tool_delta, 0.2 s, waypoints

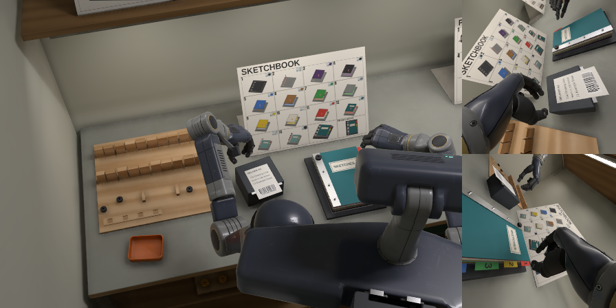R 376 1325 1096, -31 83 46, -86 -45 24, 9, tips 15 30 124, 15 64 126, 6 44 74, -10 40 66, -21 39 60. L -24 1296 1053, 0 100 0, -76 0 -65, 29, tips 15 -25 124, 24 -69 125, 6 -69 125, -10 -40 66, -21 -39 60. Base. Camera 1422, -3 77 63, 100 4 0

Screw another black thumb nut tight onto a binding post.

R500499499500500501500t500500500i500500500m500500499r500500499l500500500 L474548498500500484499t501500500i500501501m500501499r500500500l500500499 B500500500
